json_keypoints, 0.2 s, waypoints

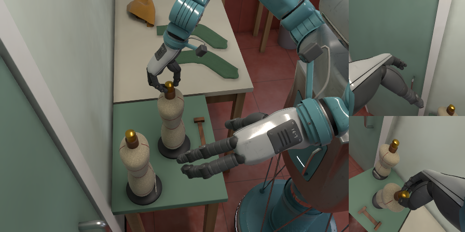R 499 -166 316, -22 -4 -97, 96 13 -23, 19, tips 16 29 124, 24 63 125, 6 64 125. L 463 202 559, 59 -46 -67, -74 -64 -21, 96, tips 15 12 123, 21 -106 124, 4 -106 125. Base. Camera 535 466 967, -4 -62 -78, -99 12 -4
{"right": {"points": [526.1, -161.6, 433.3, 480.5, -169.0, 320.9, 518.3, -163.7, 312.0], "thumb": [16.2, 29.3, 123.9], "index": [24.0, 62.8, 125.2], "middle": [6.1, 64.2, 125.0]}, "left": {"points": [392.0, 256.7, 638.7, 420.2, 164.7, 546.6, 505.5, 239.3, 571.1], "thumb": [15.1, 11.9, 123.1], "index": [21.2, -105.6, 124.3], "middle": [4.1, -106.2, 125.3]}, "base": [0.0, 0.0, 0.000]}

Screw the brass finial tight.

{"right": {"points": [526.0, -161.0, 433.4, 487.6, -168.4, 319.2, 511.1, -164.5, 313.7], "thumb": [16.2, 34.3, 122.9], "index": [23.0, 59.8, 124.2], "middle": [6.1, 61.3, 124.0]}, "base": [0.0, -0.2, 0.000]}
